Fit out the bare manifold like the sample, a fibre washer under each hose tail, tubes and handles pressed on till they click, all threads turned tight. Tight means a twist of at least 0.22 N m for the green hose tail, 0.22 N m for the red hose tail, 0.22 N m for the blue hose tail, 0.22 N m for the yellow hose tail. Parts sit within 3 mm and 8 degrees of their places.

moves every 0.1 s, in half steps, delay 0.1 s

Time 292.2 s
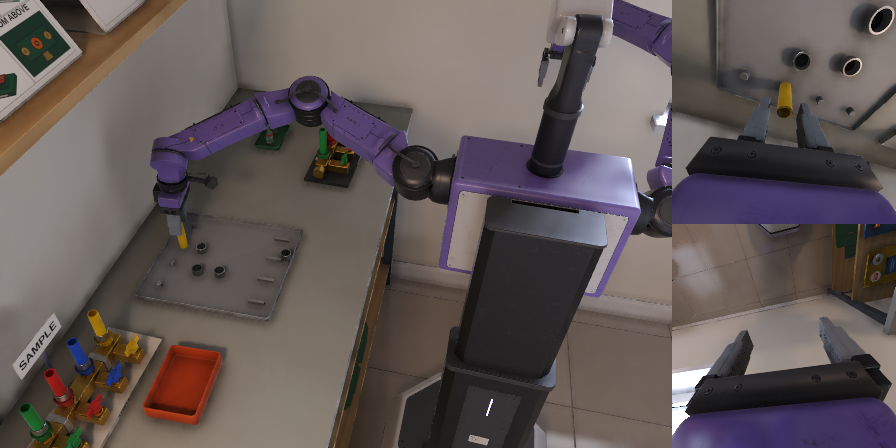C543 R645691588500600500403500526094e680639511 L400745511490599501495500400039e484670535

L502526500
L502516500
L500510500
hold
L500502500
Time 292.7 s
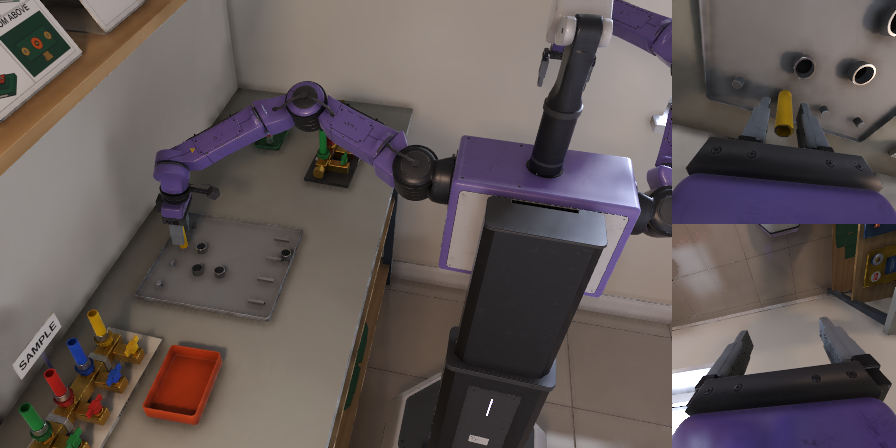C543 R645691588500600500403500526094e680639511 L400752511490599501495500400039e482672534

hold
L502500500500500502461
hold
hold
hold
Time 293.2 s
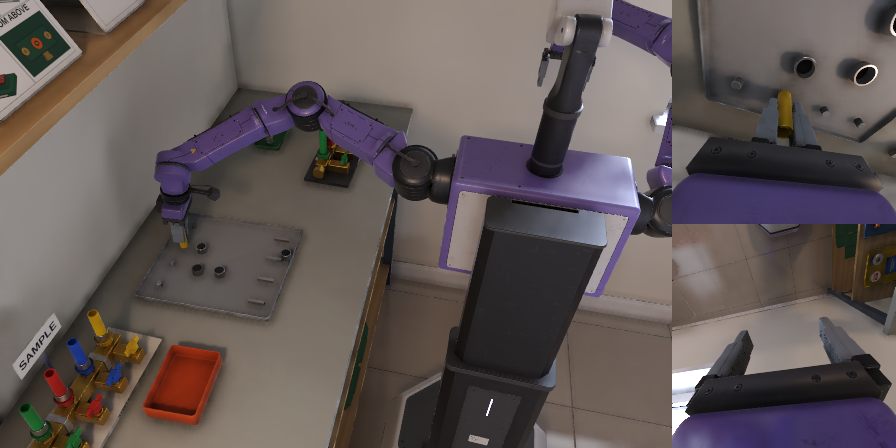C543 R645691588500600500403500526094e680639511 L400752511489599501495500400020e483672534

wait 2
L500476500
L500452502
L510426512
L524416528
L543418553500502500500e553458541
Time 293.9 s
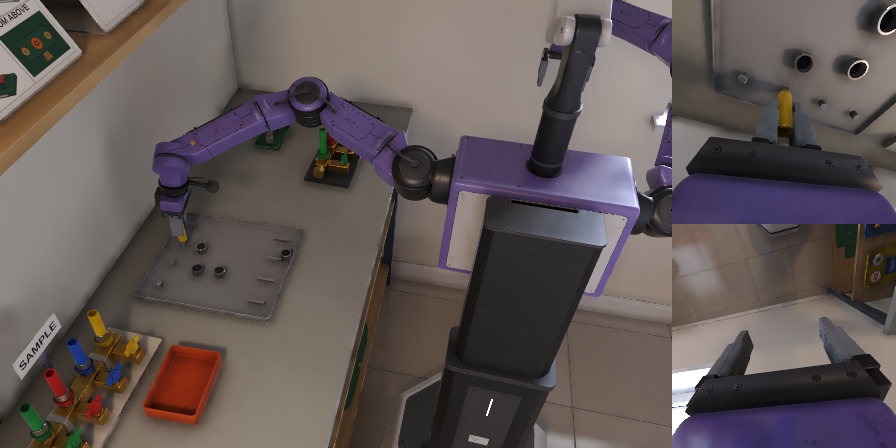C543 R645691588500600500403500526094e680639511 L400745512489599501495500400020e484669535

L559428572500504498500e569460552
L572440586e582462556
L577448593500504498500e585464551
L577456595500504498500e588470546
L578460597500504498500e589474540
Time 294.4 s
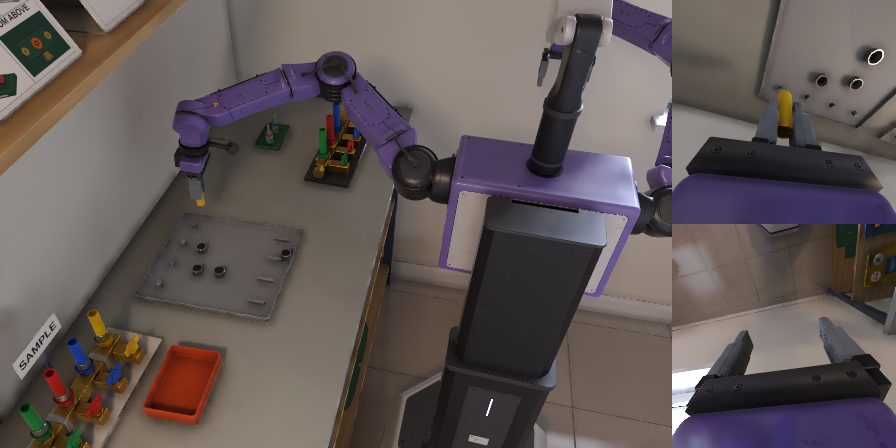C543 R645691588500600500403500526094e680639511 L414728529489599501493500400020e500659547

L580466597500504498500e588478534
L580468599500504500500e589482528
L580472599500504498500e586486522
L580472599500504498500e583488517
L582474600500504498500e578490512
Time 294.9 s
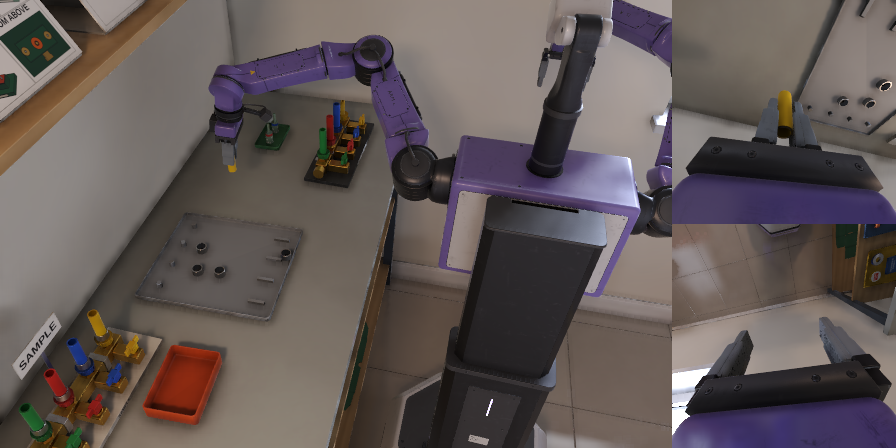C543 R645691588500600500403500526094e680640511 L432720551488599501490500401020e521655555

L580476601500504500500e575494508
L582478600500504500500e570496505
L580480599502504500500e564496502
L580482599502504498500e557498499
L580482599502504498500e549500499
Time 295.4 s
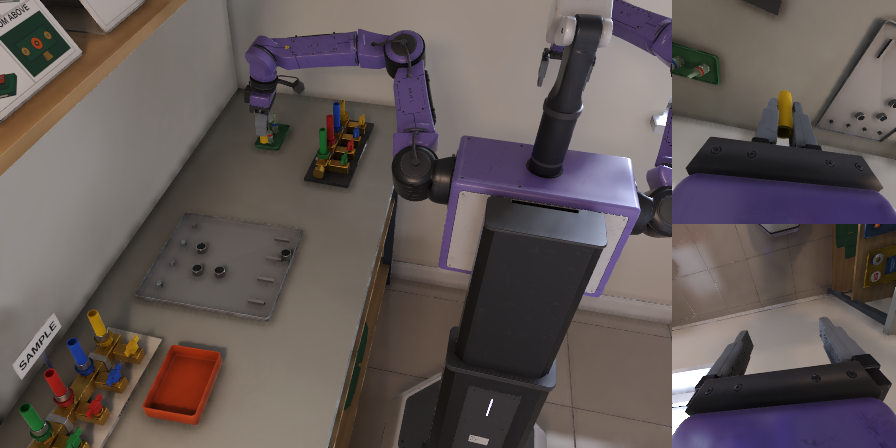C543 R645691588500600500403500526094e679639511 L451714575488599501487500401020e539653557

L580484601500506500500e544502498
L580486601e538504499
L580488601500504500500e531508500
L582488600502504500500e523508502
L580492601502504498500e515510501
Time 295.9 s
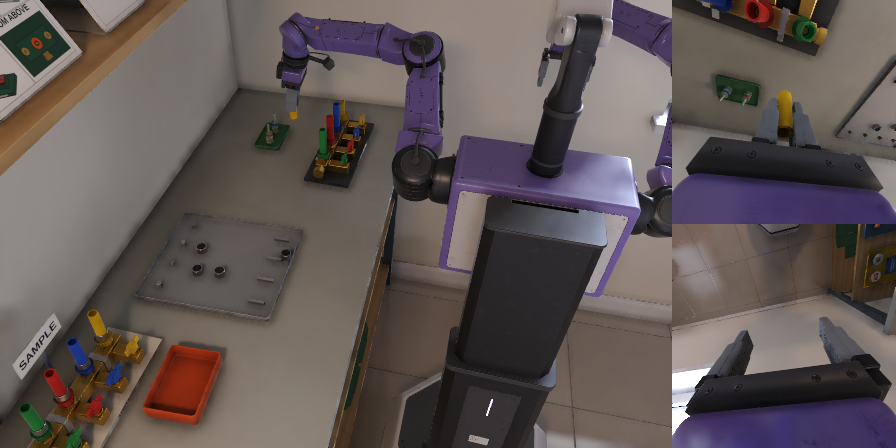C543 R645691588500600500403500526094e680639511 L470711599488599502483500401020e549654557

L580492601502504500500e505510505
L580496601500504500500e498516509
L580502601500506500500e490522512
L578508597e480528514
L573512592502504500500e473532517
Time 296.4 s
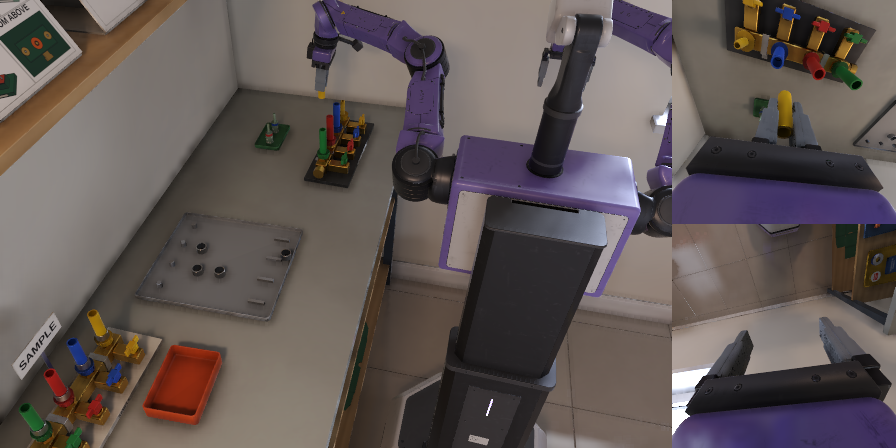C543 R645691587500600500403500526094e680639511 L489709623488599502480499402020e550658558

L559520576
L546528558
L527534536502502498500
L514536518
L503528506
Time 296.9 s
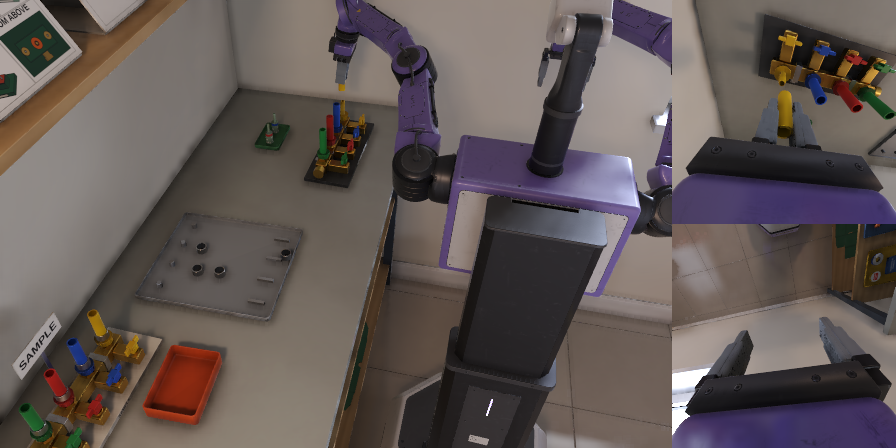C543 R645691588500600500403500526094e680639511 L502715639489599502478500403020e544665562

L500520500
hold
L500502500
hold
hold
L500512500
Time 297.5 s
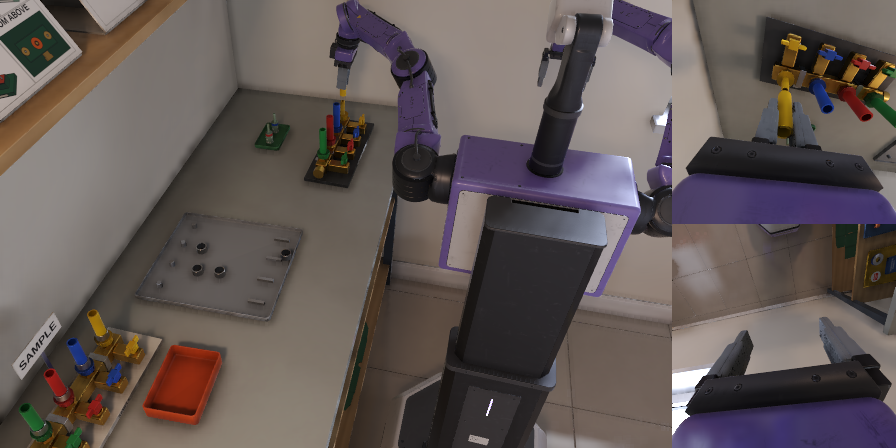C543 R645691588500600500403500526094e680639511 L503719640489599503477500403020e544667562

L498522498
L498526498
L500522498
L500520500
L500520500
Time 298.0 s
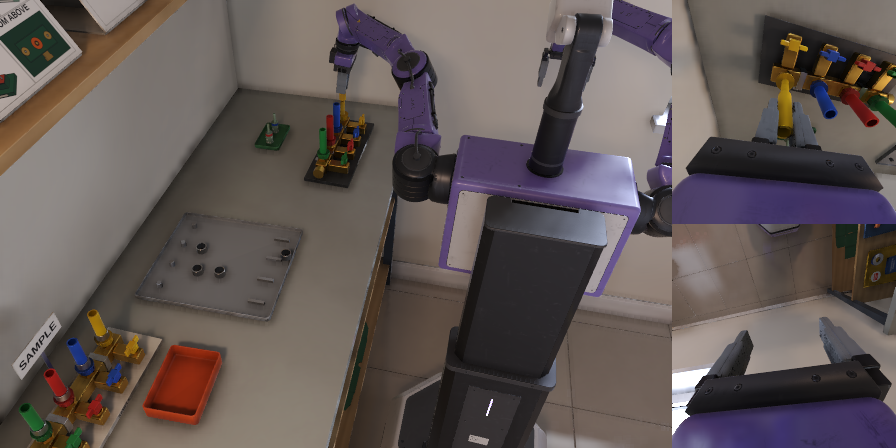C543 R645691588500600500403500526094e680639511 L503723640489599503477500403020e545668563

L500526500
L500534500
L500542500e511524502
L500542500
L500536500
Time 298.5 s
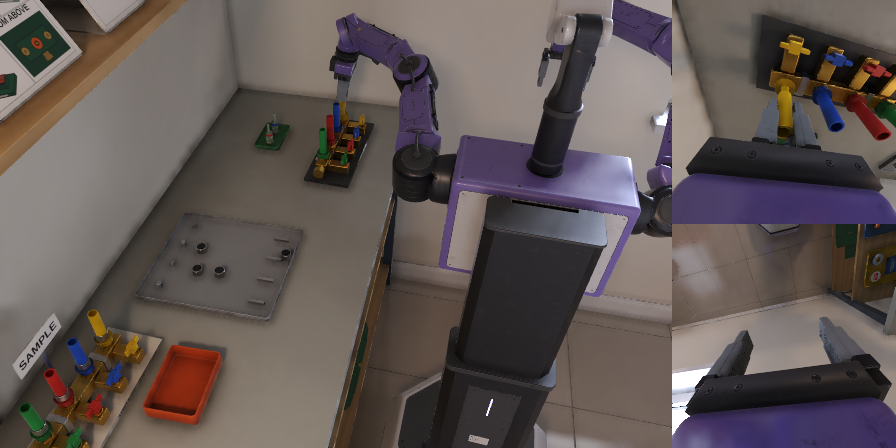C543 R645691588500600500403500526094e680639511 L503730640489599503477500403020e546672564

L500528500
L500522500
L500520500
L500526500500500500500
L500530500
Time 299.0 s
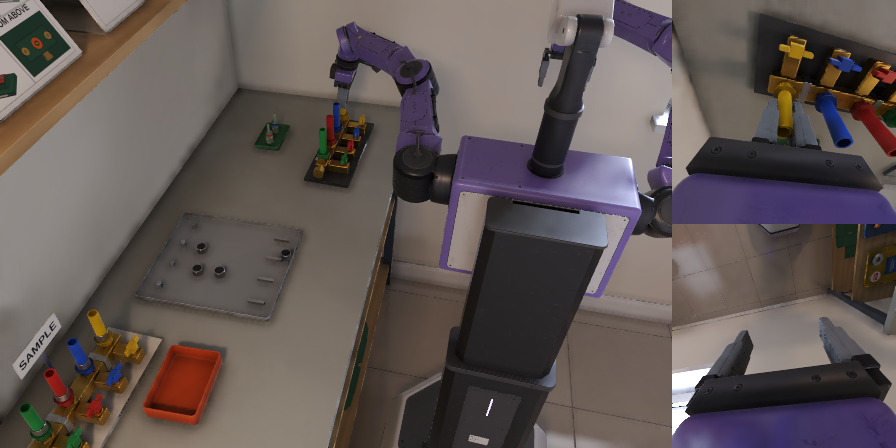C543 R645691587500600500403500526094e680639511 L503735640489599504477501403020e547675564

L498532500
hold
hold
hold
L498514500
L498502500
